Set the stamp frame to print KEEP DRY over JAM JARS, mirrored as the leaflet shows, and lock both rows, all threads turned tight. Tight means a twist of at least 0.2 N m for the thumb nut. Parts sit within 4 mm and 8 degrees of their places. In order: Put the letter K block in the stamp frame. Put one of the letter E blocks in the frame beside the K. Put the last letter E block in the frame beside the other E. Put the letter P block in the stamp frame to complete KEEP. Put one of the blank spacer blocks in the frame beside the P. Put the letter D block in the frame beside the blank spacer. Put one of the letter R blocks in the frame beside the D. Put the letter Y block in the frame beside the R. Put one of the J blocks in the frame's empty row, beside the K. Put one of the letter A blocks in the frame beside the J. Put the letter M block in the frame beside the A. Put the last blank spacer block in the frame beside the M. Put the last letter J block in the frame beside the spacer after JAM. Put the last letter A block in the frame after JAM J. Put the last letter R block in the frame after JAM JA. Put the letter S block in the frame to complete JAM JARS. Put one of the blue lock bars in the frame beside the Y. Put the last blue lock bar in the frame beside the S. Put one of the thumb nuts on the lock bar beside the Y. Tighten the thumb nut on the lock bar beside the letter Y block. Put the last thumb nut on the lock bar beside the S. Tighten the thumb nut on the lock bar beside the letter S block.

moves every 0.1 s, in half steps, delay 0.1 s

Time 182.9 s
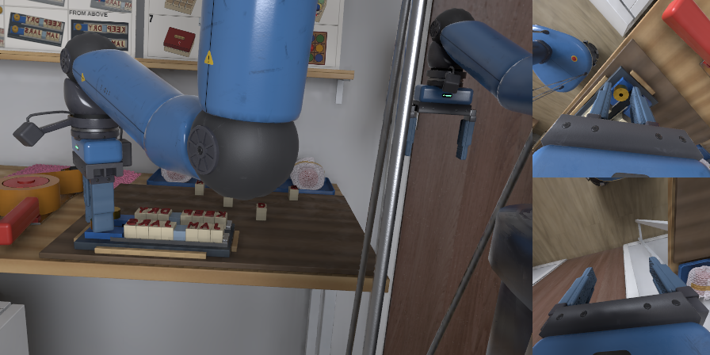C514 R582540463500600500400500507094e595503387 L439562407500600500438500578035e493518349

L500498500500386500500
L500498498500386500500
L500500498500386500500
L500500500500386498500
L500500500500386498500
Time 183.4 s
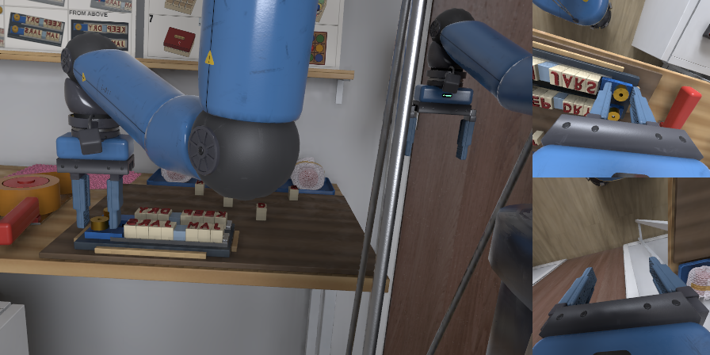C514 R582540463500600500400500507094e596503387 L440562406500600500402500481035e493518349

L500500500500386500500
L500500500500386500500
L500498500500386498500
L500498500500386498500
L500500500500386500500
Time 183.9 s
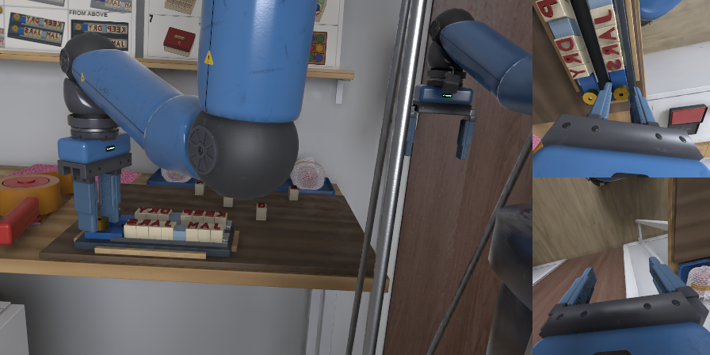C514 R582540463500600500400500507094e595503387 L439562407500600501472501404035e493518349

L500500500500386500500
L500500500500386500500
L500498500500386500500
L500498500500386498500
L500500498500386498500
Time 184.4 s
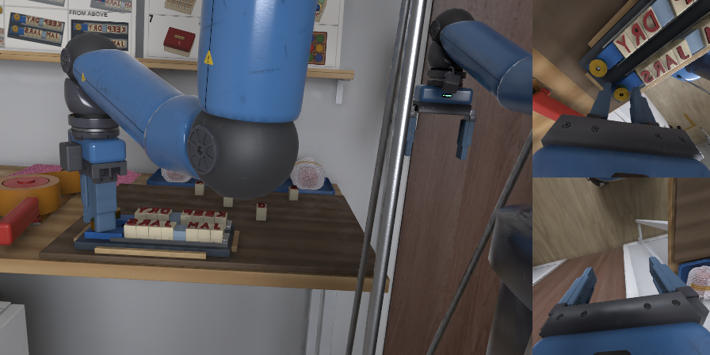C514 R582540463500600500400500507094e595503387 L439562407500600500572500431035e493518349

L500500498500386500500
L500500500500386500500
L500500500500386500500
L500500500500394500478
L500498500500434500500
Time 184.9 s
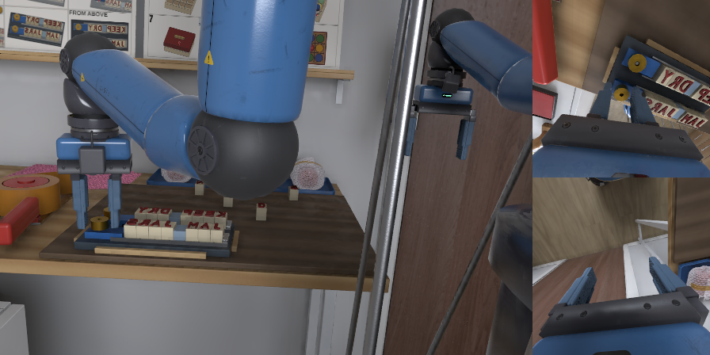C514 R582540463500600500400500507094e596503387 L439562407500600501595500531035e493518349

hold
L500500500
hold
hold
L500500500500508500500
L500500500500548500500
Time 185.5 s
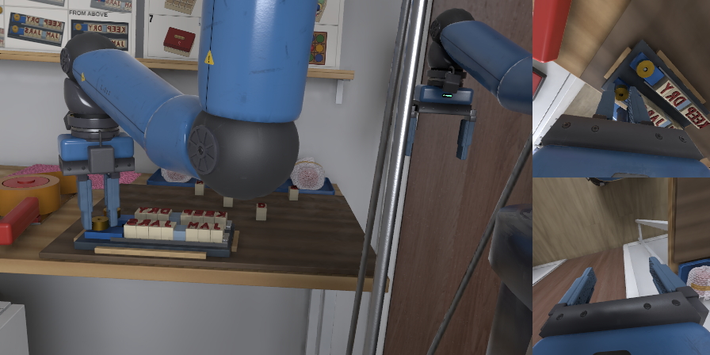C514 R582540463500600500400500507094e596503387 L440562407500600501587500549025e493518349

L500500500500592500500
L500500500500610500500
L500500500500614500500
L500500500502614500500
L500500500502614500500
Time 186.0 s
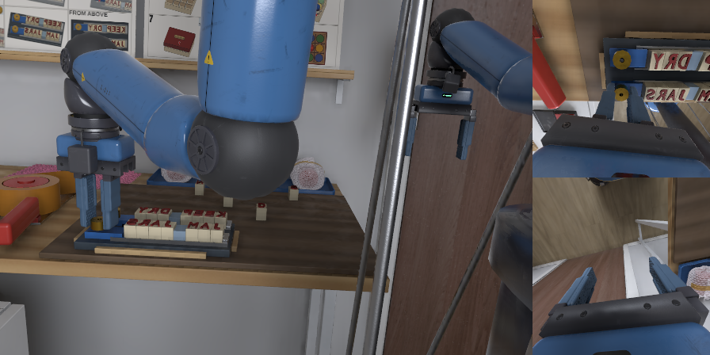C514 R582540463500600500400500507094e595503387 L440562407500600500596500471025e493518349

L500500500500614502500
L500500500500614502500
L500500500500614500500
L500500500500614500500
L500500500500614500500
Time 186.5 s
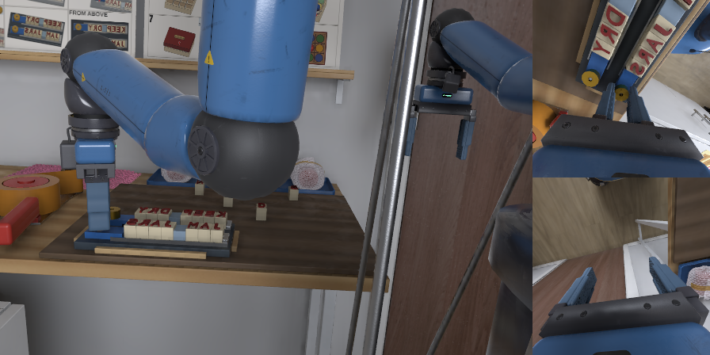C514 R582540463500600500400500507094e595503387 L440562407500600501519501402025e493518349

L500500500500614500500
L500500500500614500500
L500500500500614500500
L500500500500614500500
L500500500500614500500
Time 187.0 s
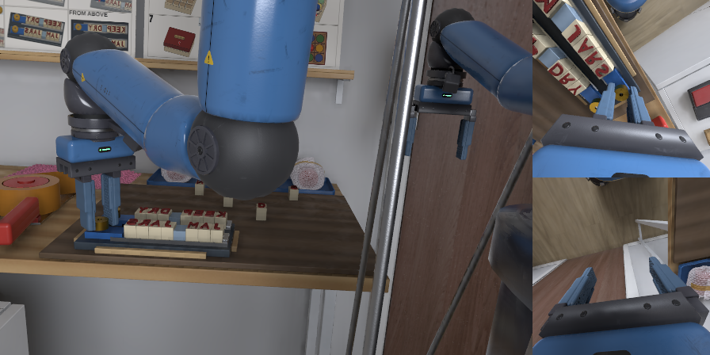C514 R582540463500600500400500507094e595503387 L440562407500600500422500437025e493518349

L500500500500614500500
L500500500500614500500
L500500500500614500500
L500500500500614500500
L500500500500614500500
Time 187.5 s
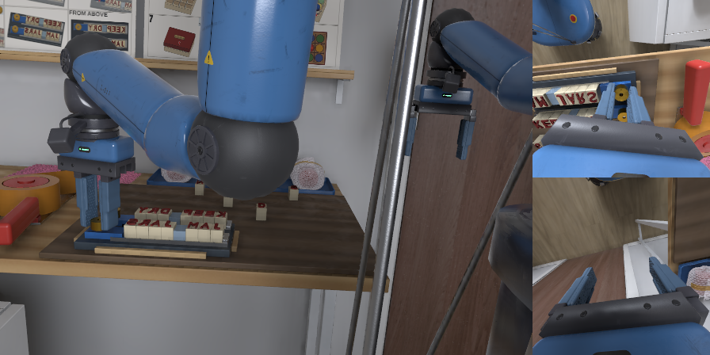C514 R582540463500600500400500507094e596503387 L440562407500600500409500540025e493518349

L500500500500614500500
L500500500500614500500
L500500500500608500510
L500500500500566500500
L500500500500522500500
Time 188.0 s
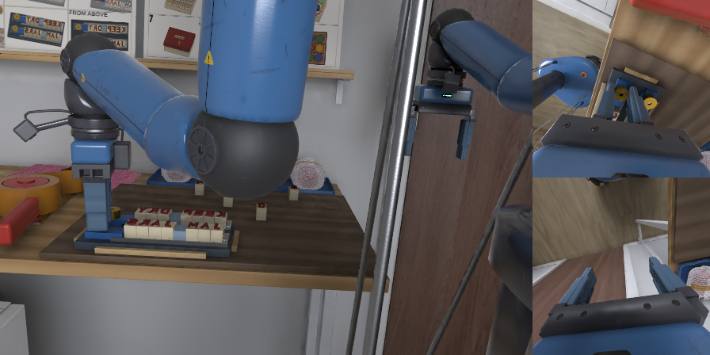C514 R582540463500600500400500507094e596503387 L439562407500600500492500600025e493518349

hold
L500500500500500500500
hold
hold
L500500498500452500500
L500500498500404500500
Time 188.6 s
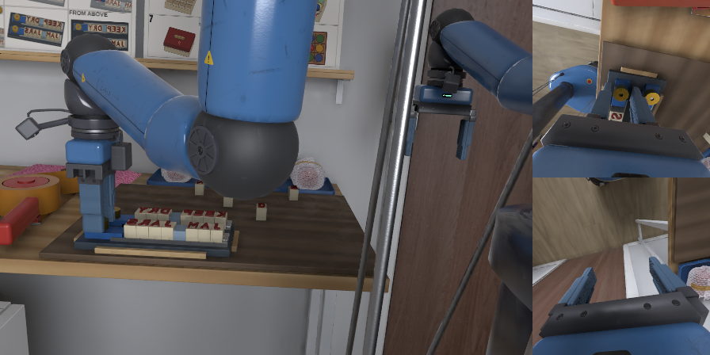C514 R582540463500600500400500507094e595503387 L439562407500600500497500600035e493518349

L500498500500388500500
L500498500500386498500
L500500500500384498500
L500500500500386500500
L500500500500386500500
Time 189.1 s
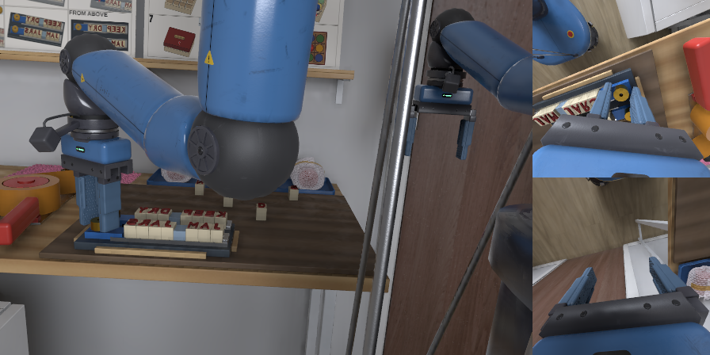C514 R582540463500600500400500507094e596503387 L439562407500600501410500545035e493518349

L500500500500386500500
L500500500500386498500
L500498500500386498500
L500498498500386500500
L500500500500386500500
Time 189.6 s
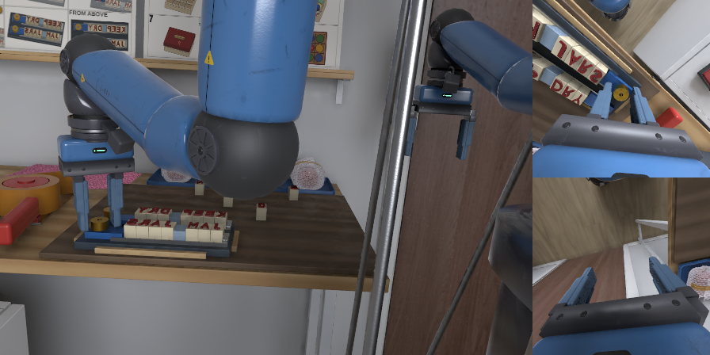C514 R582540463500600500400500507094e596503387 L439562407500600501419500441035e493518349

L500500500500386498500
L500500500500386498500
L500500500500386500500
L500498500500386500500
L500498500500386498500
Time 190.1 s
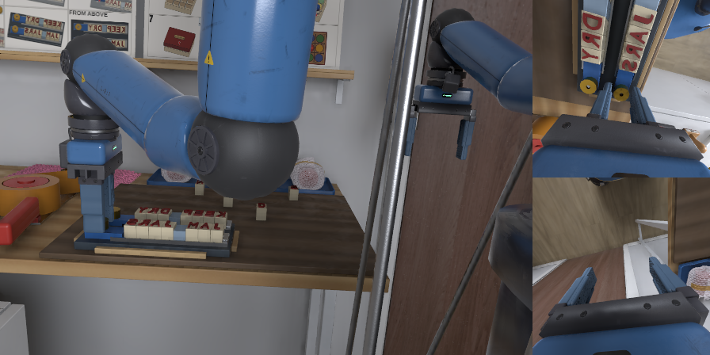C514 R582540463500600500400500507094e596503387 L439562407500600500515500401035e493518349

L500500500500386498500
L500500498500386500500
L500500498500386500500
L500500500500386500500
L500500500500386500500
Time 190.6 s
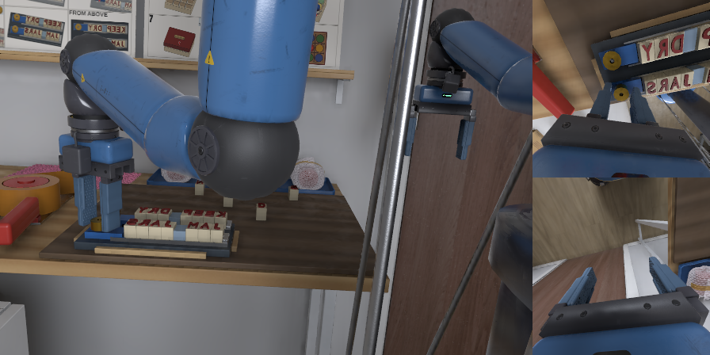C514 R582540463500600500400500507094e596503387 L439562406500600501595500468035e493518349

L500498500500386500500
L500498500500394498478
L500500500500434500500
L500500500500478500500
hold
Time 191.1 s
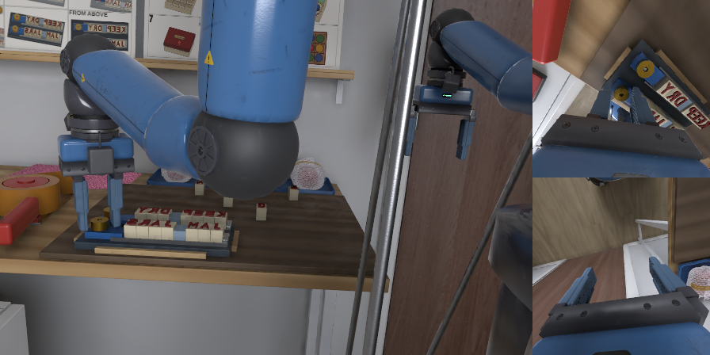C514 R582540463500600500400500507094e596503387 L439562407500600500587500549035e493518349

hold
hold
L500500500500508500500
L500500500500548500500
L500500500500592500500
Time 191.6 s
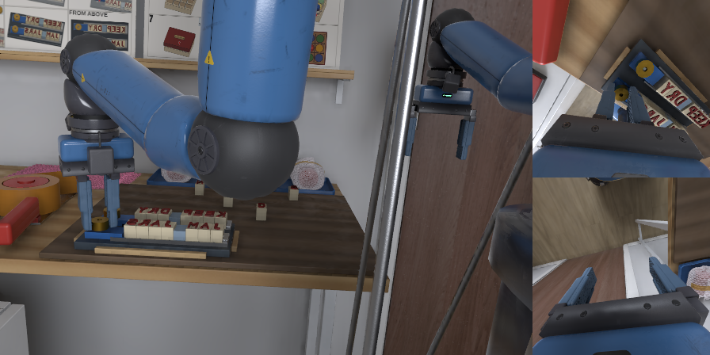C514 R582540463500600500400500507094e596503387 L440562407500600501591500542025e493518349

L500500498500610502500
L500500498500614502500
L500500500500614500500
L500500500500614500500
L500500500500614500500
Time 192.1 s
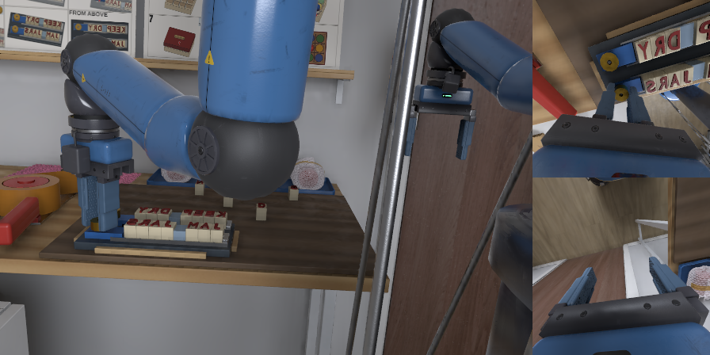C514 R582540463500600500400500507094e595503387 L440562407500600501582500442025e493518349

L500500500500614500500
L498500500500614500500
L498500500500614500500
L498500500500614500500
L500500500500614500500
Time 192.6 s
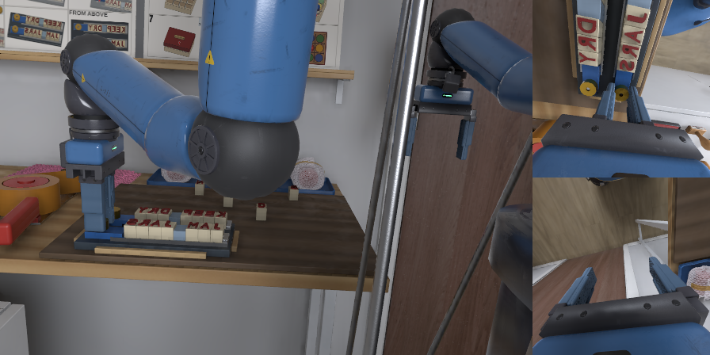C514 R582540463500600500400500507094e596503387 L440562407500600500487501401025e493518349

L500500500500614500500
L500500500500614500500
L500500500500614500500
L500500500500614500500
L500500500502614500500
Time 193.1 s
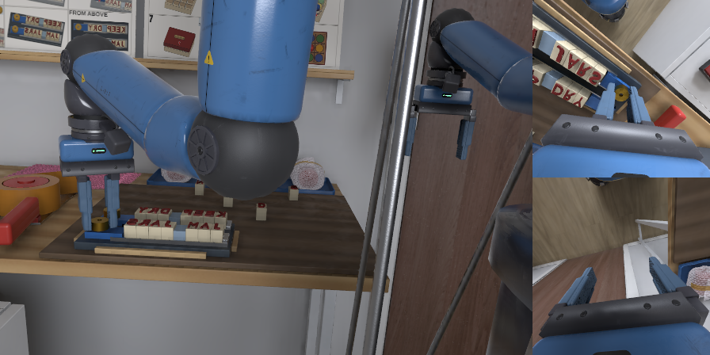C514 R582540463500600500400500507094e595503387 L440562407500600500406500466025e493518349

L500500500502614500500
L500500500500614500500
L500500500500616502500
L500500500500616502500
L500500500500614502500
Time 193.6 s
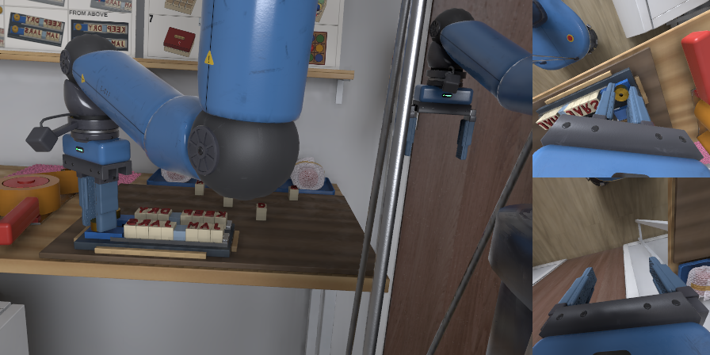C514 R582540463500600500400500507094e595503387 L439562407500600501427500568025e493518349

L500500500500614500500
L500500500500606500510
L500500500500566500500
hold
L500500500500504500500
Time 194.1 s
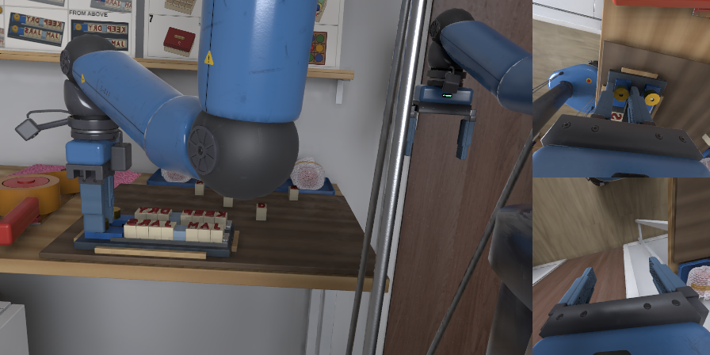C514 R582540463500600500400500507094e596503387 L439562407500600500501500600034e493518349

L500498500500492500500
L500498500500450500500
L500500500500408500500
L500500498500390500500
L500500498500386500500
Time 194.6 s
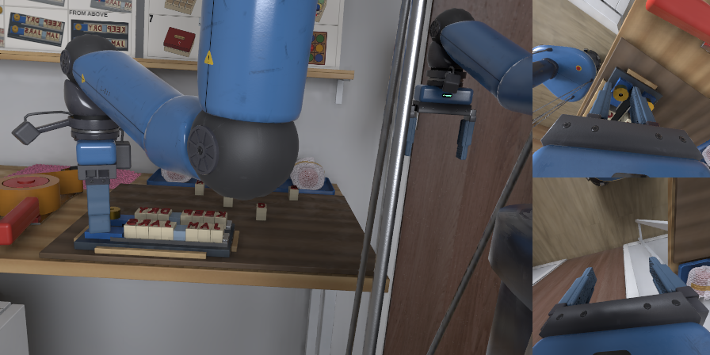C514 R582540463500600500400500507094e596503387 L439562407500600500456500590035e493518349

L500498500500386500500
L500500500500388498500
L500500500500386498500
L500500500500386500500
L500498500500386500500
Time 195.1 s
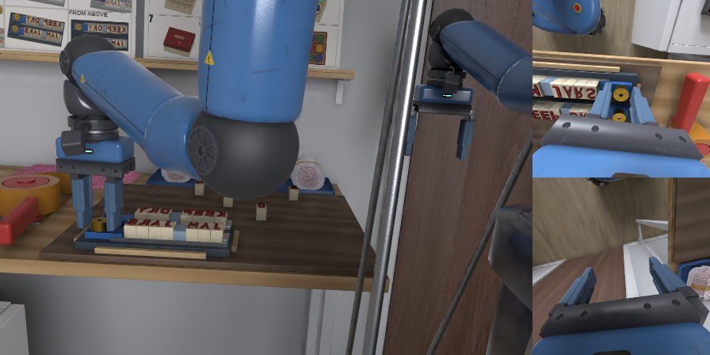C514 R582540463500600500400500507094e596503387 L439562407500600501400500502035e493518349

L500498500500386498500
L500500500500386498500
L500500500500386500500
L500500498500386500500
L500500498500386498500
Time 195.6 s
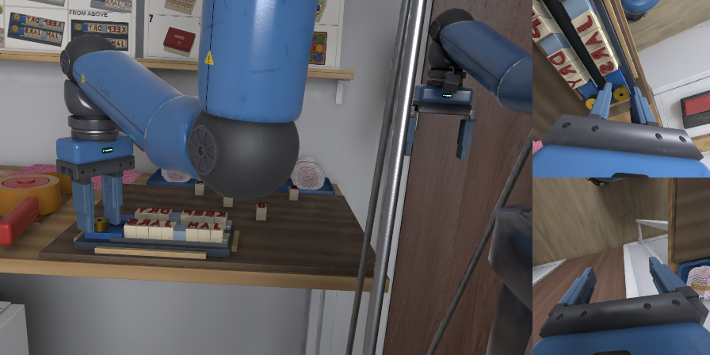C514 R582540463500600500400500507094e596503387 L439562407500600501451500413035e493518349

L500500500500386498500
L500498500500386500500
L500498500500386500500
L500500500500386498500
L500500500500386498500
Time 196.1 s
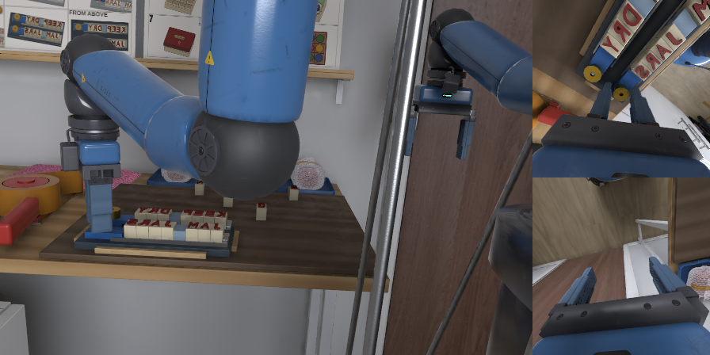C514 R582540463500600500400500507094e596503387 L439562407500600501555501416035e494518349

L500500500500386500500
L500500500500386500500
L500498500500386500500
L500498500500386500500
L500500500500392500478
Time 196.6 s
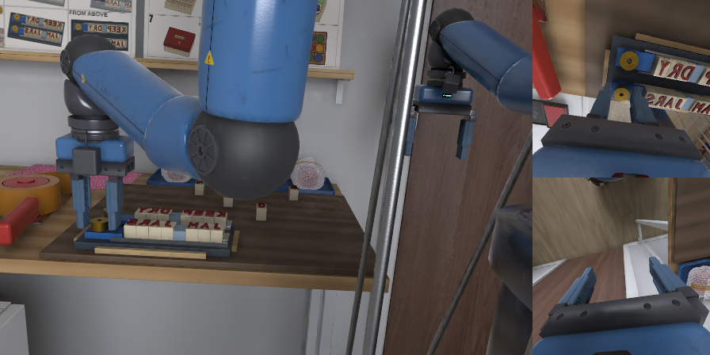C514 R582540463500600500400500507094e595503387 L439562407500600501599500510035e493518349

L500500498500434498500
L500500498500478500500
hold
hold
hold
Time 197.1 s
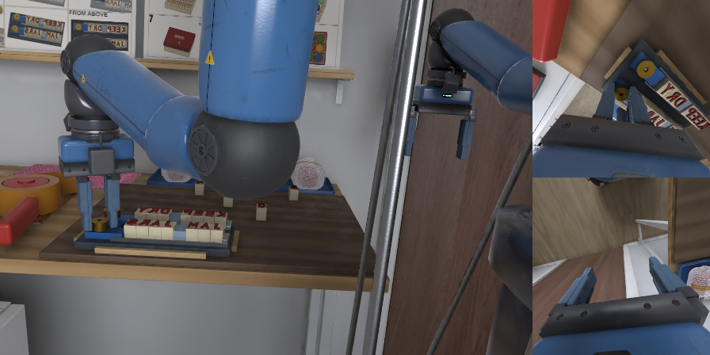C514 R582540463500600500400500507094e596503387 L440562407500600501587500549025e494518349

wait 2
L500500500500548500500
L500500500500598500500
L500500500500612500500
L500500500500614500500
L500500500500614500500
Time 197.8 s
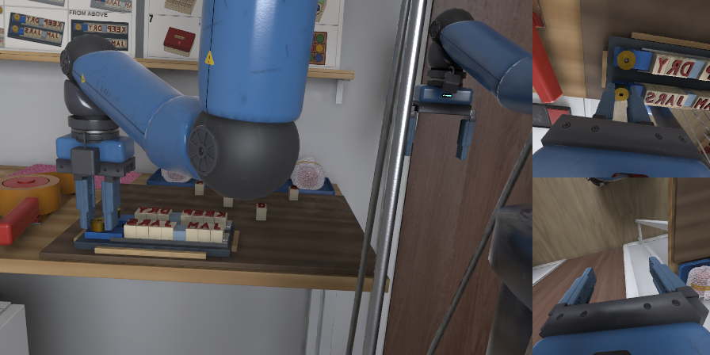C514 R582540463500600500400500507094e595503387 L440562407500600501598500482025e493518349

L500500500500614500500
L500500500500614500500
L500500500500614500500
L500500500500614500500
L500500500500614500500
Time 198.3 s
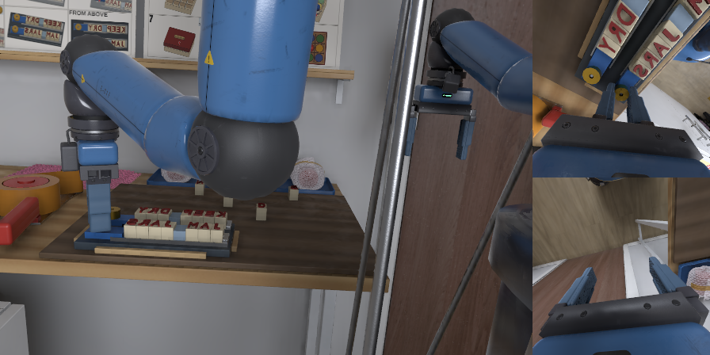C514 R582540463500600500400500507094e595503387 L439562407500600501530500405025e493518349

L500500500500614500500
L500500500500614500500
L500500500500614500500
L500500500500614500500
L500500500500614500500
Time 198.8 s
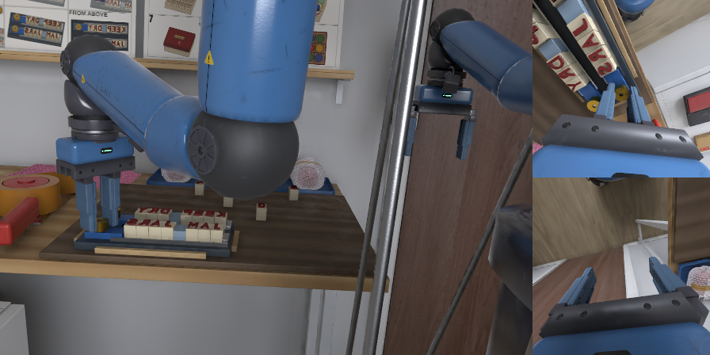C514 R582540463500600500400500507094e596503387 L439562407500600500429500429025e493518349

L500500500500616500500
L500500500500614500500
L500500500500614500500
L500500500500614500500
L500500500500614500500
